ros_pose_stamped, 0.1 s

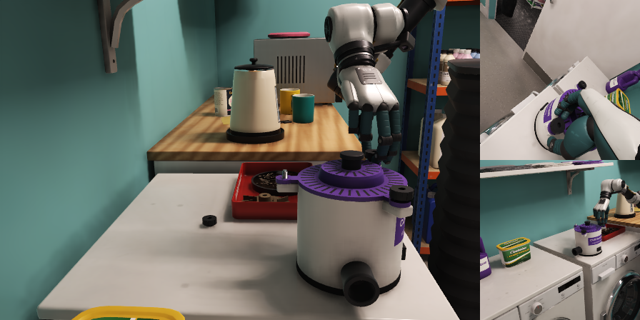R 437 -305 168, -1 -2 -100, 87 49 -2, 39, tips 15 20 124, 24 73 125, 6 74 125, -10 40 66, -21 39 60. Base. Camera 1133 -267 354, -89 -35 -28, -36 93 -3
pose: {position: {x: 0.4365, y: -0.3048, z: 0.1677}, orientation: {x: -0.504, y: -0.864, z: 0.009, w: 0.000}}
gripper: {position: 0.0385}
thumb: {thumb_x: 0.0155, thumb_y: 0.0200, thumb_z: 0.1242}
index: {index_x: 0.0239, index_y: 0.0734, index_z: 0.1254}
middle: {middle_x: 0.0058, middle_y: 0.0736, middle_z: 0.1255}
ring: {ring_x: -0.0098, ring_y: 0.0404, ring_z: 0.0658}
little: {little_x: -0.0210, little_y: 0.0388, little_z: 0.0595}
base: {forward: 0.0000, left: 0.0000, turn_left: 0.000}

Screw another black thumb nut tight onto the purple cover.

pose: {position: {x: 0.4369, y: -0.3047, z: 0.1694}, orientation: {x: -0.267, y: -0.964, z: 0.003, w: -0.001}}
gripper: {position: 0.0296}
thumb: {thumb_x: 0.0154, thumb_y: 0.0250, thumb_z: 0.1242}
index: {index_x: 0.0239, index_y: 0.0684, index_z: 0.1254}
middle: {middle_x: 0.0068, middle_y: 0.0686, middle_z: 0.1255}
ring: {ring_x: -0.0098, ring_y: 0.0404, ring_z: 0.0659}
little: {little_x: -0.0207, little_y: 0.0388, little_z: 0.0596}
